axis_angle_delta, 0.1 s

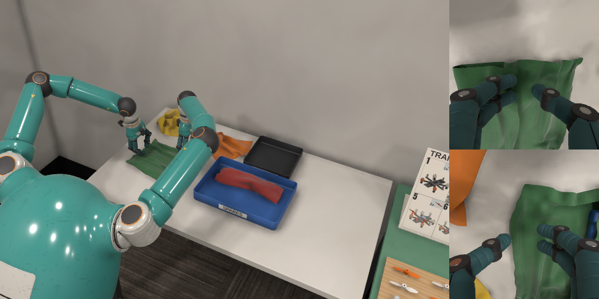R 636 -97 50, 0 0 -100, -100 4 0, 31, tips 0 -25 145, 12 23 146, -12 24 147. L 567 70 42, 24 -7 -97, 96 -16 25, 17, tips 0 18 145, 12 -17 147, -12 -17 146. Base. Camera -546 -745 1163, 71 29 -64, 42 -91 5

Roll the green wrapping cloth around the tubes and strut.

right gripper: 3.2; thumb: 0.0 0.0 0.0; index: 0.0 0.0 0.0; middle: 0.0 0.1 0.0
left position: 0.5 0.0 0.8; rotation: 0.39 0.78 0.49 3.1; gripper: 2.9; thumb: 0.0 0.7 0.0; index: 0.0 -0.7 0.0; middle: 0.0 -0.7 0.0
base: 0.0 0.0 0.0
